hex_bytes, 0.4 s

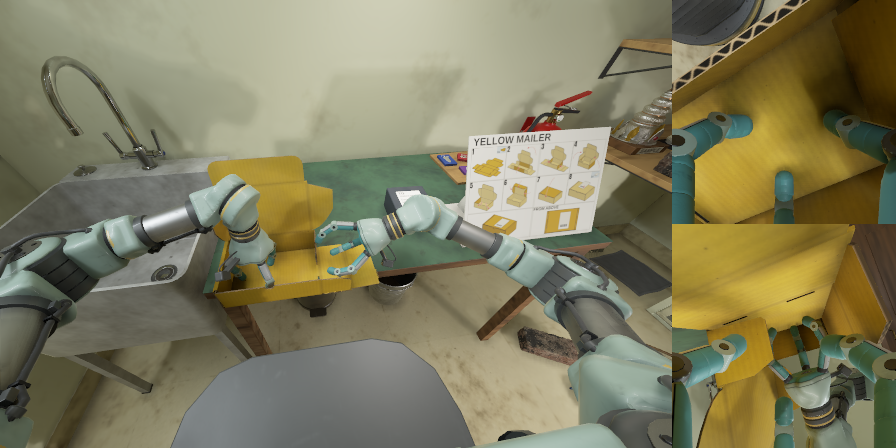R -15 452 371, -88 46 -10, -28 -67 -69, 71, tips 0 -44 147, 37 22 147, -37 22 147. L -189 505 348, -1 100 1, -99 0 -15, 66, tips 0 46 146, 33 -19 144, -34 -19 145. Base. Head -9 43. Camera 521, 0 69 72, 100 0 0

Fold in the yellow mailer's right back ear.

B529BA6117AC7B990F8188008008008008008008008008008007F67FF80080080076B8008008008008008007F97EF803800800800800800
